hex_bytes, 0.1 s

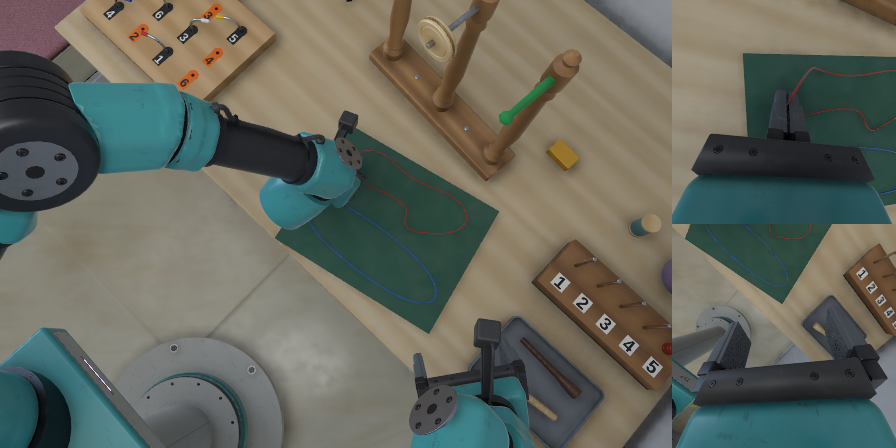R 157 689 -22, 1 84 54, 98 -13 17, 94. L 27 893 306, 45 74 50, 75 0 -66, 1. Camera 933, 0 98 22, 100 0 0

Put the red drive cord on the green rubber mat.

80080080080080080000080080080080080080093A
